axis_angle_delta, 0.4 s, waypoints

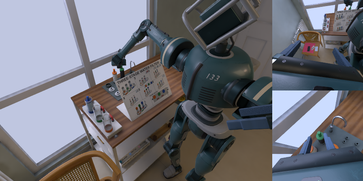R 157 -756 184, -36 -68 -64, -88 47 0, 40. L 261 248 564, 42 -68 -60, -90 -22 -38, 110. Base. Camera 602 356 882, -36 -68 -64, -87 50 -4

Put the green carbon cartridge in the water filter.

right position: -2.1 -3.0 -3.6; rotation: -0.39 -0.10 -0.92 0.7
left position: 0.0 0.0 0.0
base: 0.0 0.0 0.0
